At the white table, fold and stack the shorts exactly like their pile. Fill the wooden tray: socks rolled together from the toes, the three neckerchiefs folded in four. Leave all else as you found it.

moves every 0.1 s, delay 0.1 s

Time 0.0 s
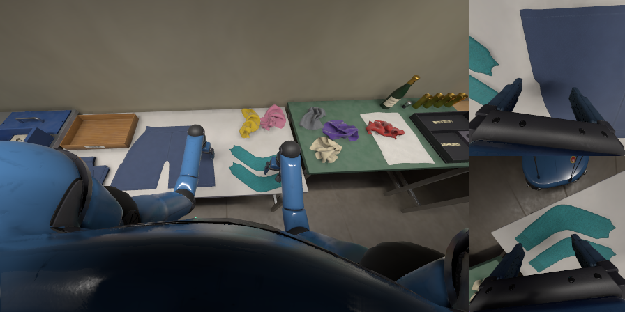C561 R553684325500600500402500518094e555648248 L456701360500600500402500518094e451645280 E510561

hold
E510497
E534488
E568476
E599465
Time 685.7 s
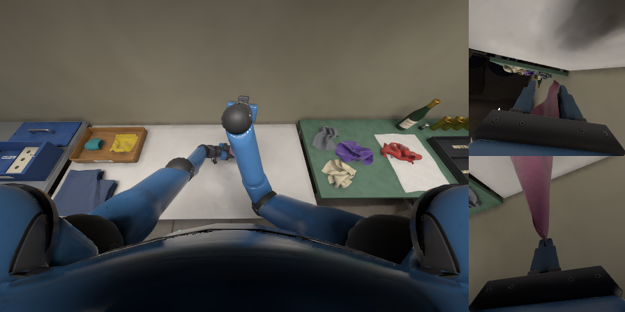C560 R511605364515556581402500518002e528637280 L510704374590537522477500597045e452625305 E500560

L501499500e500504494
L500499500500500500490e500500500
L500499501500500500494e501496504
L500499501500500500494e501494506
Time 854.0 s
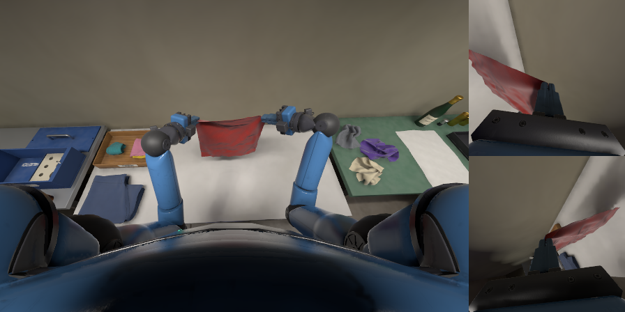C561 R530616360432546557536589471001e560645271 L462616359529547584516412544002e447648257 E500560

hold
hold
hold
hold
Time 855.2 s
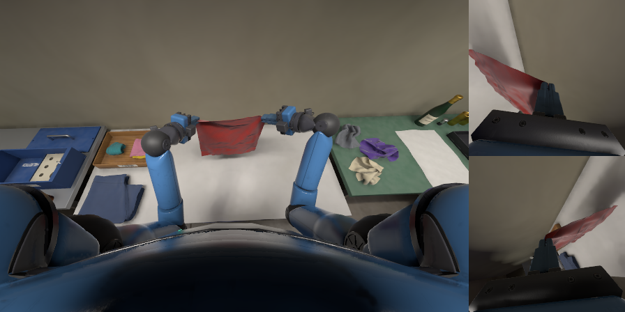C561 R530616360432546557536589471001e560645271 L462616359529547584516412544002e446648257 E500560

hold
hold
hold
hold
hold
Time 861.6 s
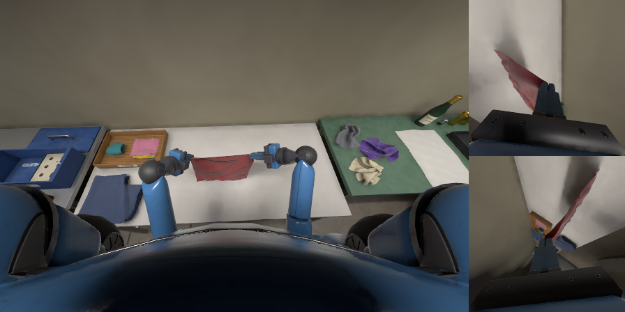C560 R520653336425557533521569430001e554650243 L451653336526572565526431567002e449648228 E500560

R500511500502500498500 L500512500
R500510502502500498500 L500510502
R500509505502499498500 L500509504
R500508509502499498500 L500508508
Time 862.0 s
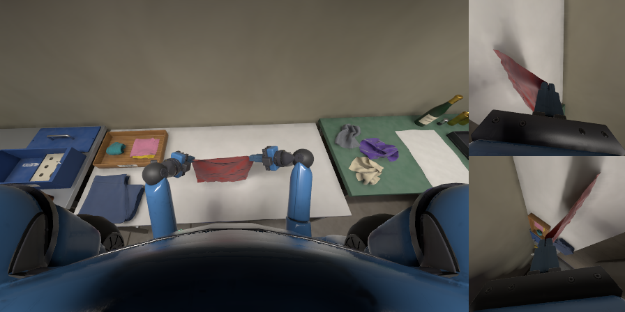C560 R520658337426558534524570433001e554650242 L451658337526572565526431567002e450648227 E500560

R500508512502499498500 L500508512500499500500
R500508513 L500508514
R500508514501499498500 L500508514
R500508514502499498500 L500507513500499500500
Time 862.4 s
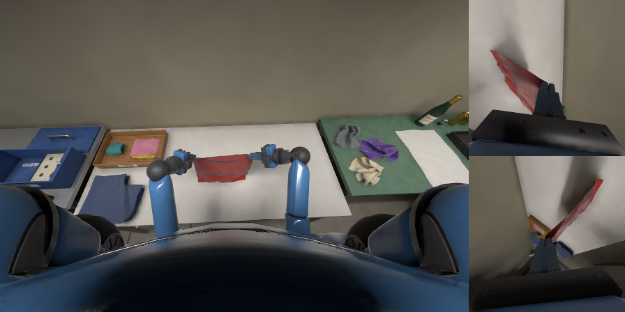C561 R519662343427559534527571435001e555650246 L451662342525572565525431567002e449649231 E500560

R500508513502500498500 L500507513
R501508513502500497500 L500508514
R500508515502500497500 L499508515500499500500
R500508516501500497500 L499508515
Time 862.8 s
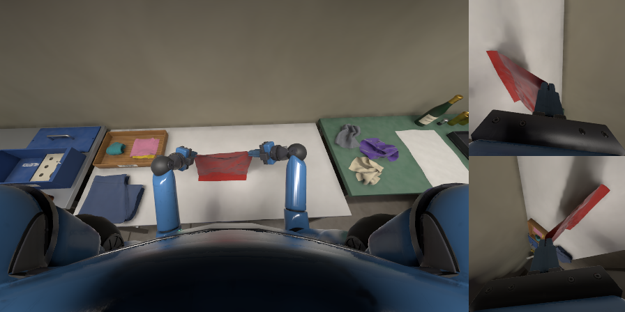C560 R519665349429561536530572437001e555649251 L451665349524572565524430568002e448649236 E500560

R500509516501500498500 L500509515500499500500
R500510516501500498500 L500510517
R500510517502500497500 L500510516
R500510517502500497500 L500510516500499501500
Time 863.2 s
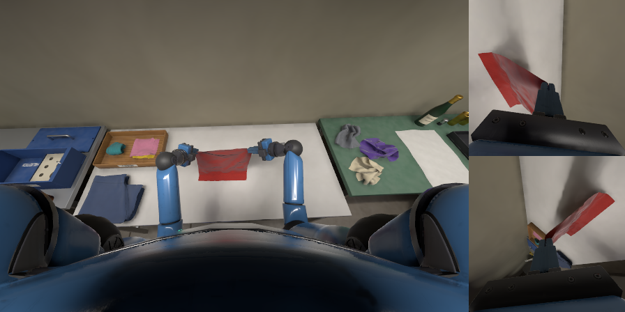C561 R519670356431563537532572438001e555649256 L451670356524572565524430568002e447650241 E500560

R501511516501500497500 L500511516
R501512516501500497500 L499512516500499500500
R500512516 L500512516
R500513515501499498500 L500512516
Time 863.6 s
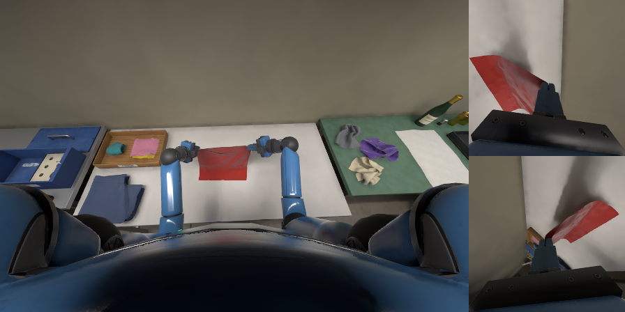C560 R519674363433564538535572440001e555648261 L451675362523572565523431568002e446650245 E500560

R500513515501499498500 L500513515500499500500
R500514515501500498500 L500515515
R500515516501500498500 L500516515
R500517515501499498500 L500516515
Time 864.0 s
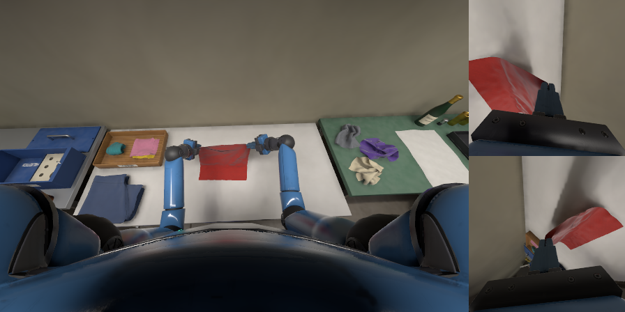C560 R519682370435566538538571441001e555646269 L451682370522572566522431568002e446649252 E500560

R500516515501499498500 L499516515
R500516515500500497500 L499516514
R500516514500500497500 L499516514
R501514513501500498500 L500515513501499500500
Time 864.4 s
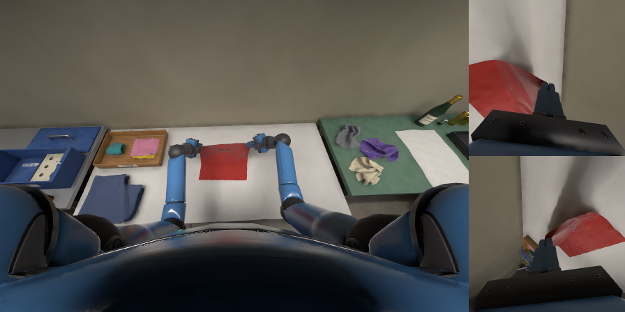C561 R519689377436568537541570442001e555644275 L451689377522572566522431568002e445648258 E500560

R501513511501499498500 L500513511
R500511510501499498500 L500510509
R500509508501500498500 L500509508
R500506505500500498500 L500507505
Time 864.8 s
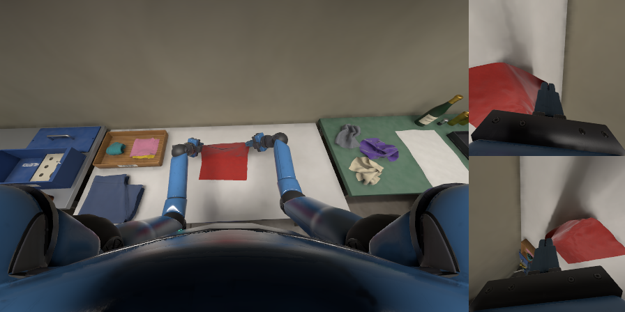C561 R519694382438569538543570443001e555641281 L451695381522571566522430568002e445647263 E500560

R500504503500500498500 L500503503
L500501501
hold
hold
R500500500
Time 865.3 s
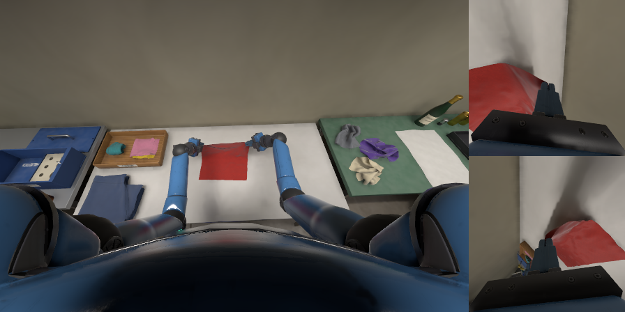C560 R519695383439570538545569443001e555641282 L451696382522571567522430568002e445647264 E500560

hold
hold
hold
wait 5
R500501497501499500500 L499501498
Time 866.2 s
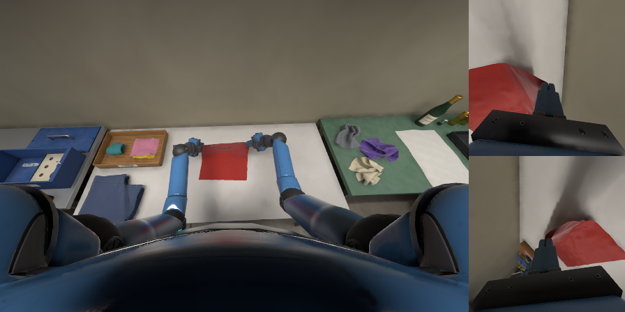C560 R519695383439570538544569443001e555641282 L451696382522571566522430568002e445647264 E500560

R499502493502499499500 L498503496
R498504489 L498505493
R497506486501501499500 L497506491
R497509482502501499500 L497507488500501500500
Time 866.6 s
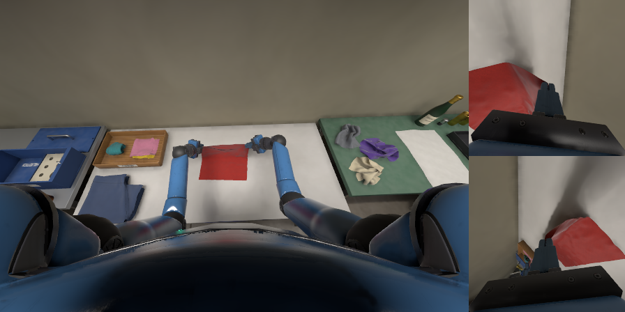C561 R518697378440570539546570445001e554643277 L450698379522571566522430568002e445648261 E500560

R497509481 L497509486
R497510482501500499500 L497511486
R497511483501500499500 L498511486
R498512483502499499500 L498512485
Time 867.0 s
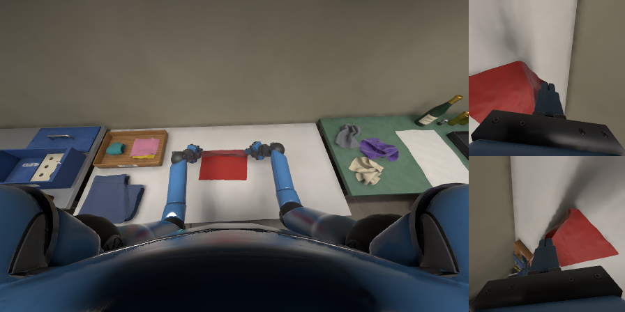C560 R517702370441570541546570446001e554646268 L449702373522571566522430568002e445649256 E500560

R499513483502499499500 L499513484
R499514484502499499500 L499515483
R499516483502498499500 L499516483
R499517483502498499500 L499516483499499500500
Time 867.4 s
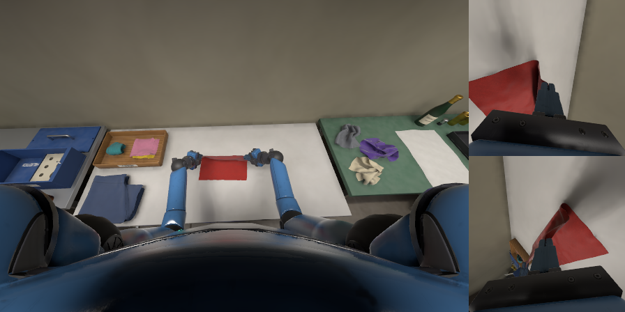C560 R517708363441569542549571450001e554648261 L448709366522571566522430568002e446649250 E500560

R500516484501499498500 L500516484
R500516485501499498500 L500516485500499501500
R499516486 L499516486
R499517485501499499500 L499517485500499500500
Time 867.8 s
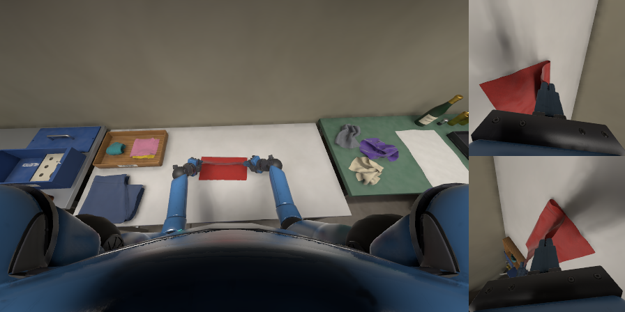C560 R516716356442570542551571452001e554649256 L448716359521572566522431569002e446650245 E500560

R500516486501499498500 L499516486
R500515488501499498500 L500515488500499500500
R499513490501500498500 L500514490
R499512492 L500511492
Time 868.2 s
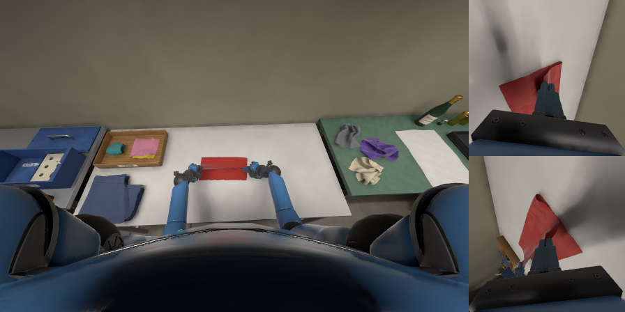C560 R516722351444571542553570453001e554649253 L448723354520572567521430569002e447650242 E500560

R500511494 L499510493500499500500
R500509494 L499509495
R500508494 L500509495
R500508495 L500508495
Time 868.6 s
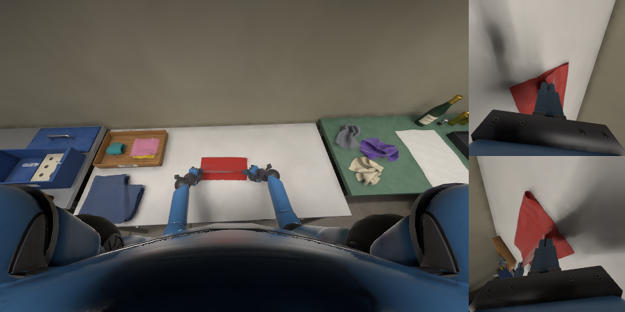C561 R516727348444571542553570453001e554649252 L448727352520572567520430569002e447650241 E500560

R500507496501500499500 L500507496
R500505498 L500505497500499500500
R500503498 L499503498
hold
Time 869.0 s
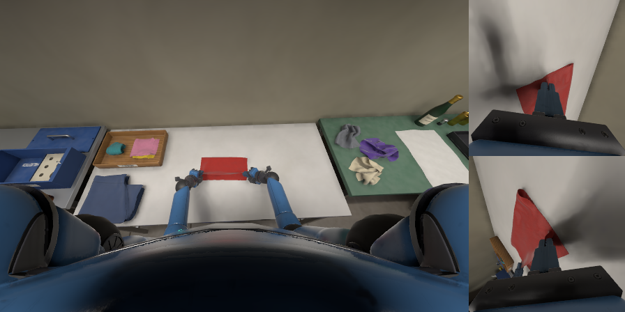C560 R516729347444571543554570454001e554649252 L448729350519572567519430569002e447650241 E500560

L500500500
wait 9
R500500498 L500500499
R500500496 L500501498
R501501495 L499501498
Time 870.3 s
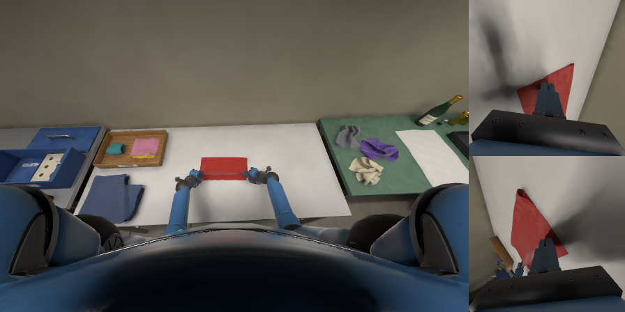C561 R516729347444571543554570454001e554649251 L448729350519572567519430569002e447650241 E500560

R501501496500500500510 L499500498500500500510
R500500498500500500506 L500500499500500500506
hold
R500499500 L500499500
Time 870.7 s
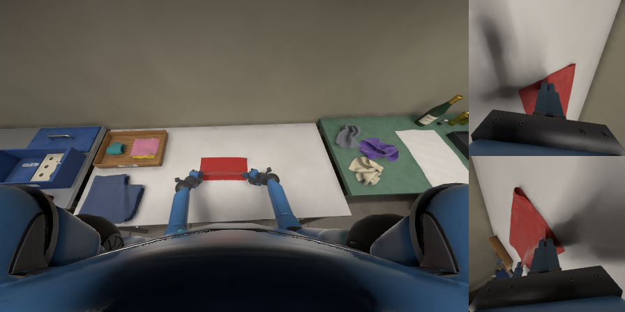C560 R516729345444571543554570454012e554649250 L448730350519572567519430569008e447650241 E500560

hold
hold
R500500499500500500507 L500500500500500500507
L500499500
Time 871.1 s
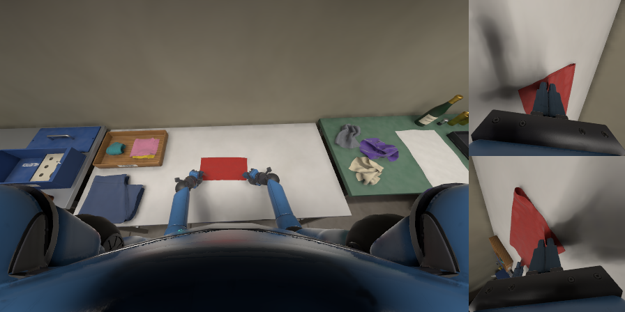C560 R516729345444571543554570454005e554649250 L448730350519572567519430569006e447650241 E500560

R500499500500500500513 L500498500500500500512
hold
R500499500
hold
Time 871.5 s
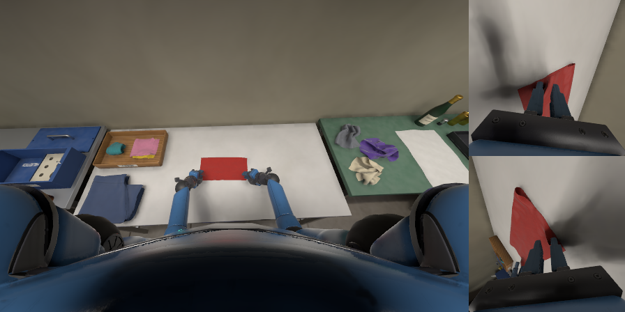C560 R516729345444571543554570454018e554649250 L448729350519572567519430569018e447650240 E500560

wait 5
R502499499 L499499498
R504499498 L497499496
R507498497 L495499494
R509498496 L493498492
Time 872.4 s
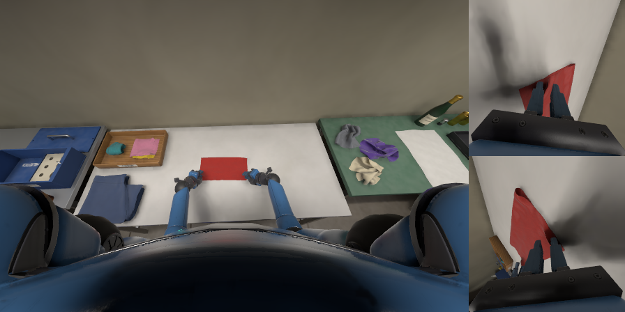C561 R518729345444571543554570454018e554649249 L447729348519572567520430569018e447649239 E500560

R511498495 L492497491
R511497495 L492497491
R510496495 L492497493
R509496496 L492496495500500500503
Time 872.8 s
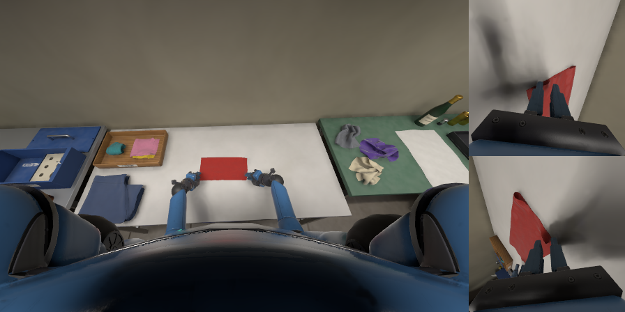C560 R522728343444571543554570454018e554650246 L443728345519572567519430569018e448649236 E500560

R508495497497504501500 L493495498498503503500
R507492498494509502503 L493493500497506505504
R505489497493511502500 L493489502496507506500
R505487496492511502505 L494486502496507506500
